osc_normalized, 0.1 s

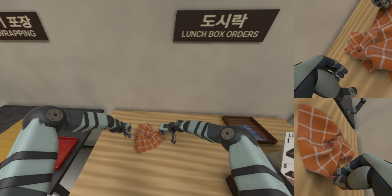R 649 -75 53, 22 -3 -98, 48 87 8, 0, tips 13 35 105, 20 41 105, 3 40 106, -10 38 102. L 604 170 86, -1 0 -100, -97 23 1, 32, tips 12 -17 104, 18 -62 105, 4 -62 105, -11 -62 102. Base. Camera 145 6 696, 83 5 -56, 7 -100 0

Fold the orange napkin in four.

[-0.030, -0.012, 0.009, 0.009, 0.031, -0.097, 1.00, 0.000, 0.000, 0.000, 0.000, 0.000, 0.000, 0.000, 0.000, 0.000, 0.000, 0.000, 0.000, 0.034, 0.018, -0.008, 0.000, 0.000, 0.000, 0.19, 0.000, 0.000, 0.000, 0.000, 0.000, 0.000, 0.000, 0.000, 0.000, 0.000, 0.000, 0.000, 0.000, 0.000, 0.000]
